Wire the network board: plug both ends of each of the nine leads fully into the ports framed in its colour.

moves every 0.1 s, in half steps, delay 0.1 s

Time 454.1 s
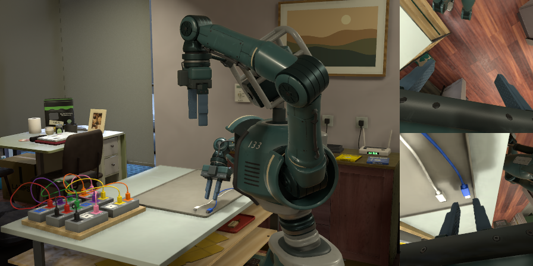C510 R511642707475586455588500452024e594576711 L499541541500600500520500402110e551513495

R497514494475498514500e493510505
R499516494473498513500e491510507
R498518496473498513500e489514509
R498516498477498512500e485516511
R498514498483500508500e487512509
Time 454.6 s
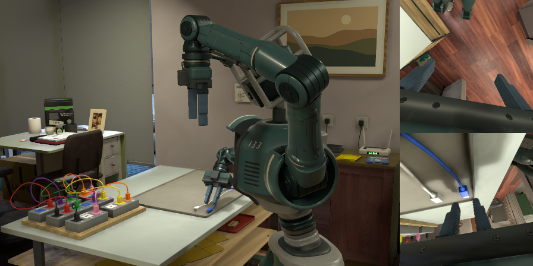C510 R510646706466568435589500454024e592579713 L499541542500600500520500402110e551513495

R498514496491500505500e491500507
R498514498e491496507
R500508500e496496504
R500504500500500500500e498498502
hold
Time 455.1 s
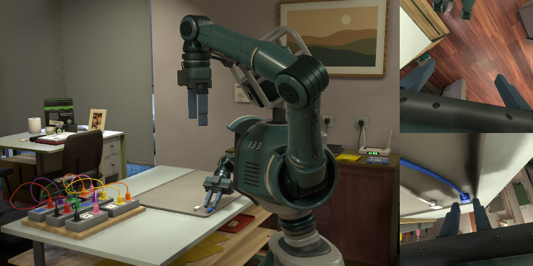C510 R510649705464561430589500454024e589580715 L499541542500600500519500402110e551513495

hold
R500500500500500500476
hold
hold
hold
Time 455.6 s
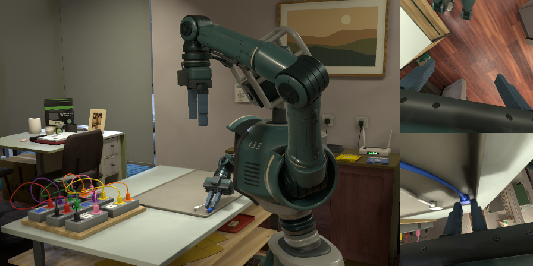C510 R510650705464561430589500454015e589580715 L499541542500600500520500402110e551514495

hold
hold
R493470491506494497500e489458511
R482440480513488493500e472412519
R470430473519480492500e458404522
R462430474523476492500e456430518
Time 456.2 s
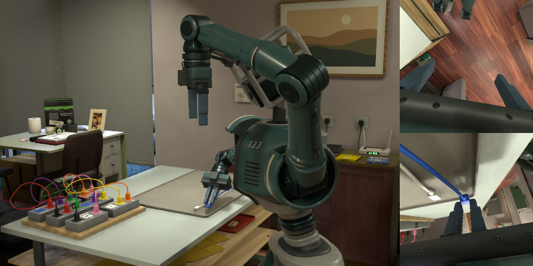C510 R508643703468566432591500458014e586570717 L499541542500600500519500402110e551513495

R454432477523474492500e456454518
R450436479525474492500e446468521
R442442480525474494500e437478524
R435446482526474497500e431486525
R431450485526474497500e421496526
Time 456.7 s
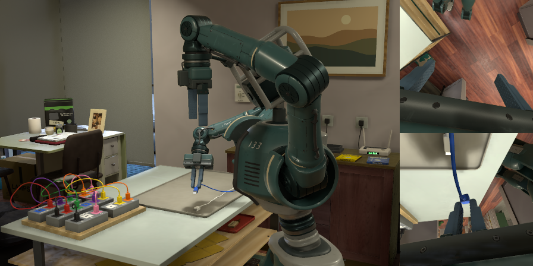C510 R495625697489582444598500481014e572557723 L499541542500600500520500402110e551513495

R427454487526474499500e411508525
R425460489526474501500e403522523
R423464488528476501500
R421468490528476503500
R418474492526474505500
